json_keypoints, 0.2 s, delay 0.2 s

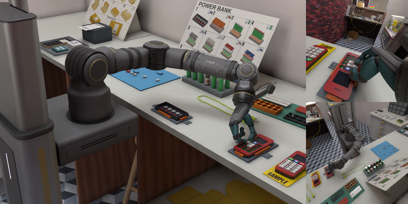R 345 -391 20, -4 -57 -82, -100 7 0, 7, tips 15 24 91, 15 49 92, 6 37 58. Base. Camera -506 -1001 640, 57 70 -44, 77 -63 0
{"arm": {"points": [349.7, -322.6, 118.8, 358.4, -391.6, 20.0, 331.9, -389.8, 20.0], "thumb": [14.6, 23.8, 90.9], "index": [15.4, 49.3, 92.3], "middle": [5.8, 36.6, 58.4]}, "base": [0.0, 0.0, 0.000]}

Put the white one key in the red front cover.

{"arm": {"points": [349.0, -351.3, 135.0, 358.8, -391.7, 21.7, 333.2, -389.5, 21.7], "thumb": [14.6, 26.2, 91.0], "index": [14.4, 51.3, 92.3], "middle": [5.8, 36.6, 59.9]}, "base": [0.2, 0.2, 0.000]}
